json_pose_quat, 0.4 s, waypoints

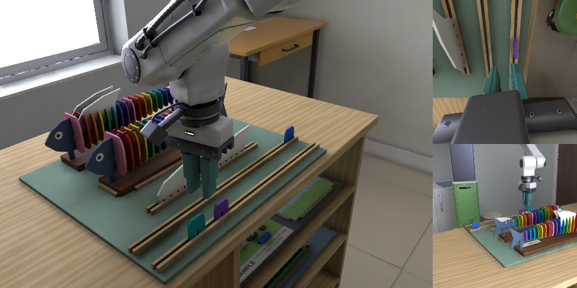R 525 377 886, 0 0 -100, -85 -53 0, 20. Camera 25 604 1259, 78 -40 -48, -47 -88 -2
{"arm": {"position": [0.525, 0.377, 0.886], "rotation": [0.000, -0.875, 0.484, -0.001], "gripper": 0.020}}

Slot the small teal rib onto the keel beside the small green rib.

{"arm": {"position": [0.500, 0.385, 0.880], "rotation": [0.000, -0.828, 0.561, -0.002]}}
